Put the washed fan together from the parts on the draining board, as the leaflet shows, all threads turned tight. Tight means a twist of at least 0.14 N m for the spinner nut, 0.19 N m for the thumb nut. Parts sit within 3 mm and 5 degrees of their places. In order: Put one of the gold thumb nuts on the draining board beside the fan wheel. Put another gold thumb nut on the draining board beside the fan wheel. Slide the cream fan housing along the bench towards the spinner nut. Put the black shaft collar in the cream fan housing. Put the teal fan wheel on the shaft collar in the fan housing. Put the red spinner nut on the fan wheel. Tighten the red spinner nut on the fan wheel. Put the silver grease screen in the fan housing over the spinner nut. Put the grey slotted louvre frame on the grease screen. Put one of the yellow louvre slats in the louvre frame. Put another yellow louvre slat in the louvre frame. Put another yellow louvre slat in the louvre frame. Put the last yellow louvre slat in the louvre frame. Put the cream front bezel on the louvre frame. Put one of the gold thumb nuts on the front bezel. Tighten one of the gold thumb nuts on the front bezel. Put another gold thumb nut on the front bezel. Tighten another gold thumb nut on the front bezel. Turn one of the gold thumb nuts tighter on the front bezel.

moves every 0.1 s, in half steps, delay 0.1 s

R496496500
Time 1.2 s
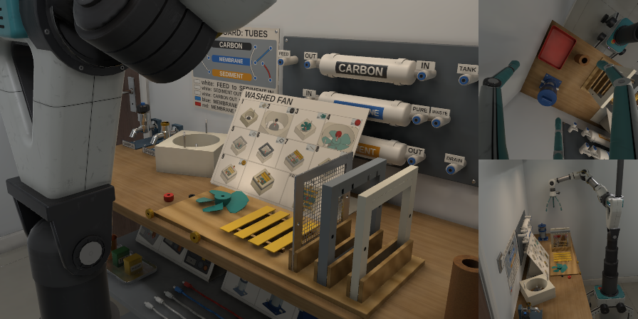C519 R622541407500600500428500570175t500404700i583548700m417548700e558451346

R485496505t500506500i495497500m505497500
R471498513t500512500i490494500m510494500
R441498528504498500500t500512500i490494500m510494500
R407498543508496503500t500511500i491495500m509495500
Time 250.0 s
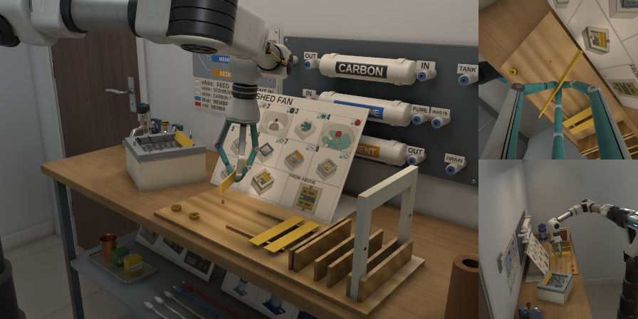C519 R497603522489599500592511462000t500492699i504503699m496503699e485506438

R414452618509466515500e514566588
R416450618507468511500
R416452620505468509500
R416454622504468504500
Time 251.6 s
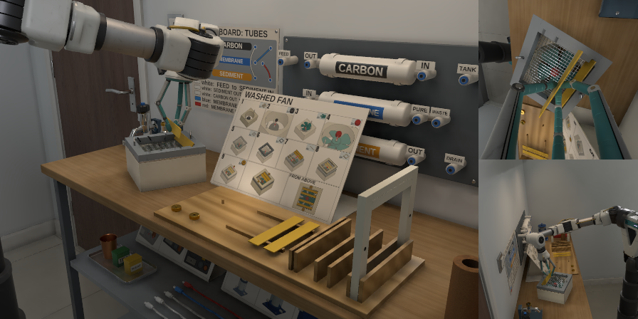C519 R449593592485597483590521538000t500492699i504503699m496503699e474528516

hold
hold
hold
hold
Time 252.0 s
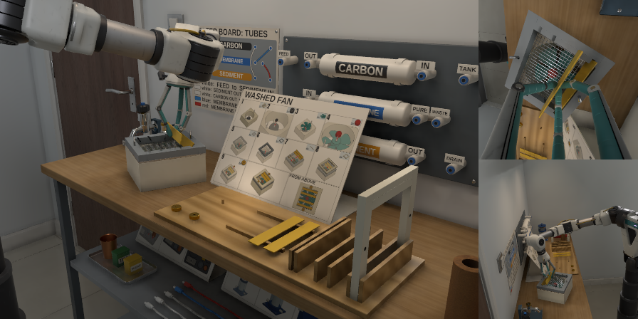C519 R449596593485598484590520539000t500492699i504503699m496503699e473529516

R498502498
R498506498498500500500
R498510498
R498510498496500500500
hold
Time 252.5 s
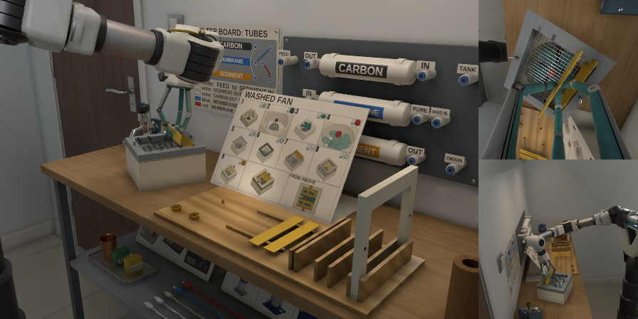C519 R450597592485597483590521539000t500492699i504503699m496503699e473530516

hold
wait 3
R496500500t500512496i486491493m515491493
Rt500510496i487492494m513492494
R496504500t500509497i488493495m512493495
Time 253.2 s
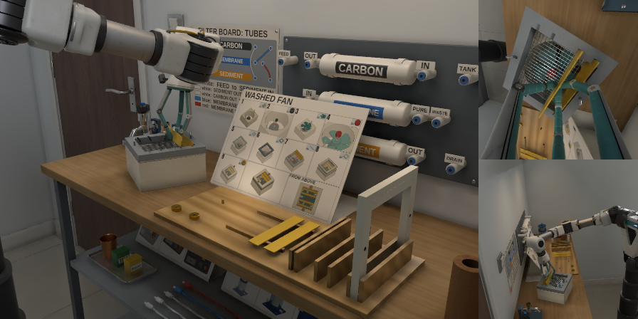C519 R450598592485597482590521538000t500492699i504503699m496503699e473530517

R498506500i489493495m511493495
R496508498t500508497i490494495
R496508498m510493495
R494510497i490494496
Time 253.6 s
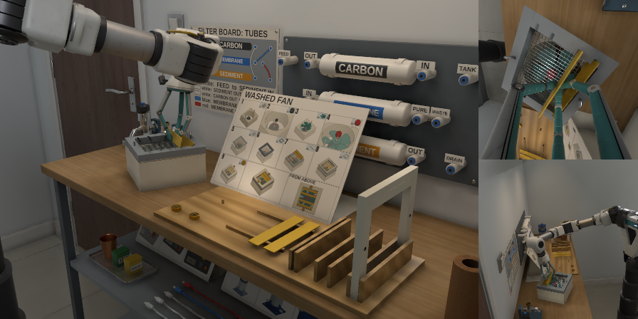C519 R450599592485597482590521538000t500492699i504503699m496503699e472530517

R492510497i491494496m510494495
R492508497t500508498m510494496
R492506495
R494504495t500507498m509494496
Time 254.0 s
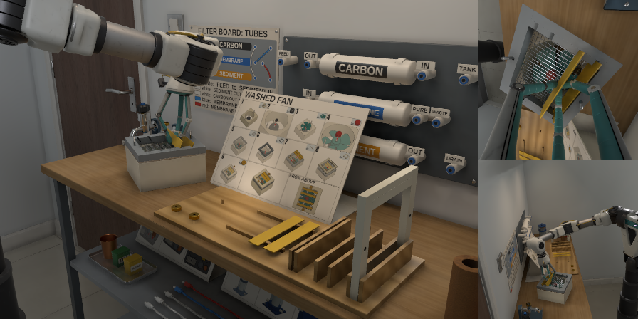C519 R449601592485597482590521538000t500492699i505503699m496503699e472531517

hold
hold
hold
hold
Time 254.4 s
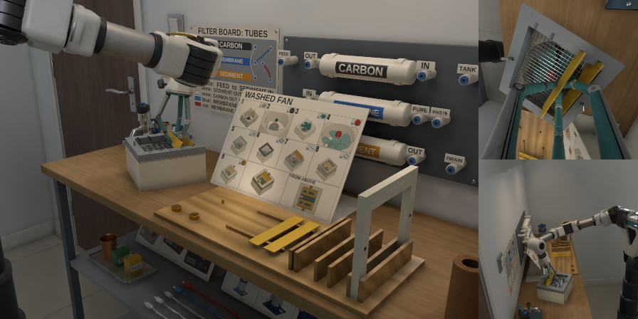C519 R449602592485597482590521538000t500492699i505503699m495504699e472532516

hold
hold
R498498498
R498498498500500498500
hold
Ri491494496
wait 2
Rt500503499i496497498m505497498
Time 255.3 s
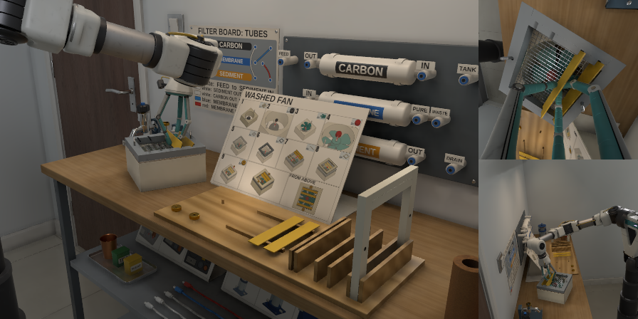C519 R449602592485597482590521538000t500492699i505503699m495504699e472532516

Rt500501500i499500500m501500500
Rt500499500i501500500m499500500
Rt500499500i501501500m498501500
Rt500498500i502501500
Rt500498500i502501500m498501500
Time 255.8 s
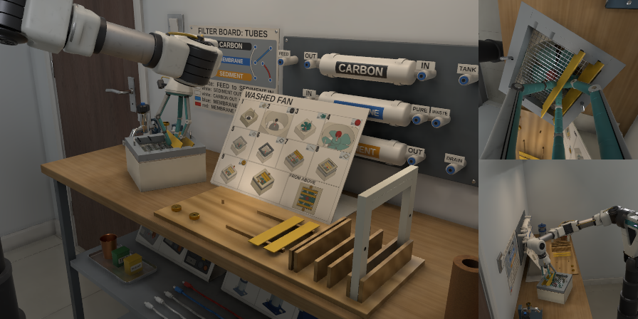C519 R449602592486597482590521538004t500490699i506504699m494505700e472532516

Rt500491500i508504500m491505500
Rt500493500i508504500m491504500
Rt500496500
Ri503501500
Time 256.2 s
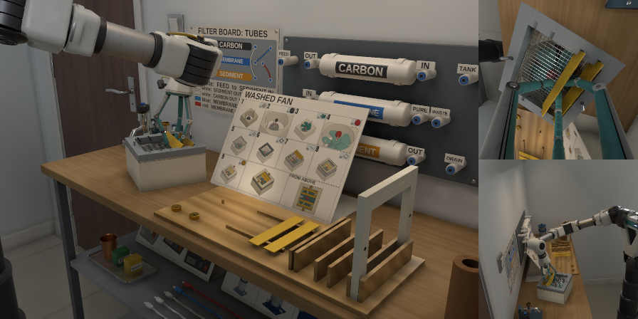C519 R449602592486597482590520538022t500482699i514509699m485509700e472532516

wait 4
R500494500
R502488502
R506480503
R508472503
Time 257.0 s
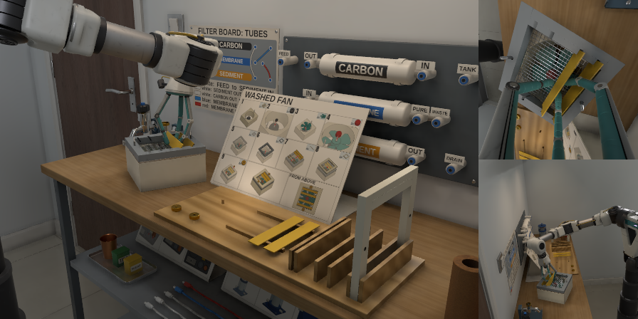C519 R449602592486597482590520538023t500482699i516509699m484509700e472531517

R508466503
R506464503
R502470502
R500480500
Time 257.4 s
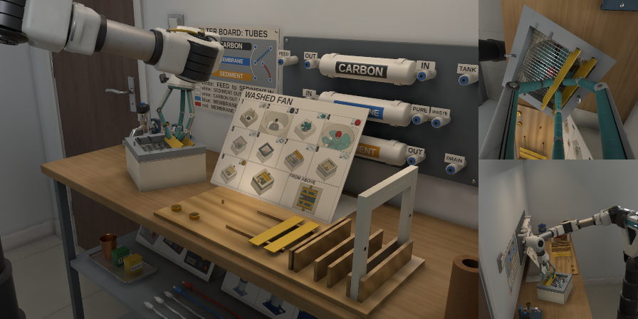C519 R451597593486597482590520538023t500482699i516509699m484509700e473529517

hold
hold
hold
R498486496
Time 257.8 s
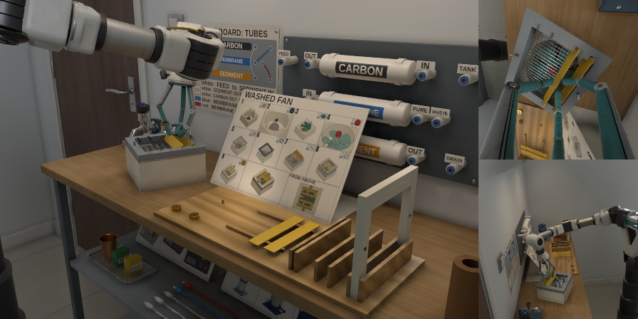C519 R451595593486597482590521538023t500482699i516509699m484509700e473528517

R501474488500502500500t500497500i503502500m497501500
R512458463500510496500t500491500i508504500m493504500
R527452432503518494500t500488500i510506500m490506500
R546452394503528490500
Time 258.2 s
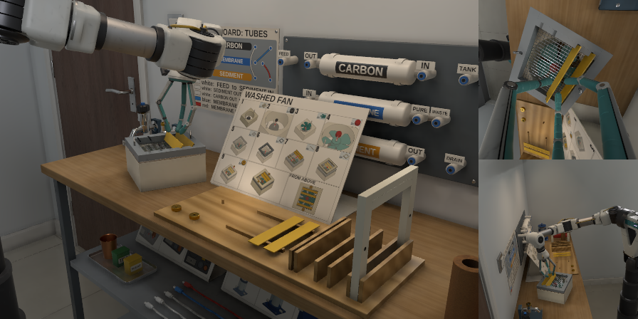C519 R453591590486597483591519536035t500475699i521512699m479512700e474527515

R559460365503534488500
R569470348501540486500
R575480343501544486500
R581490345499546488500
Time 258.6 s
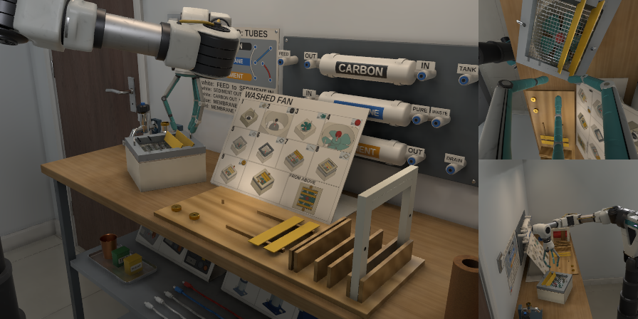C519 R464585568490599488598512517048t500469699i526515699m474515700e484524494

R585500349499546488500
R590514354497546488500
R594526358497546490500
R598536363499546490500
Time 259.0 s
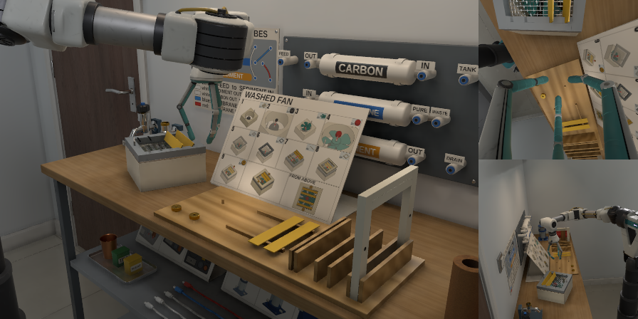C519 R479586543494599490599505490048t500469699i526515699m474515700e489517465

R601544367499544490500
R601550369499544488500
R601554369499542486500
R599558369499542486500
